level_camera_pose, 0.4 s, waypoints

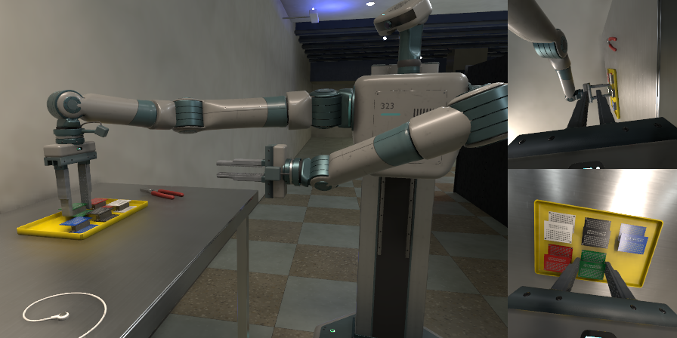R -453 246 871, 2 100 0, -21 0 -98, 59. L -82 151 894, -97 0 25, 0 100 0, 19. Camera 274, 0 17 99, 100 0 0
R387562468502600500479500402059 L480538473403500525500600500019

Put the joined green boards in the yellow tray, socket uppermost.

R387564468501600500478500403069
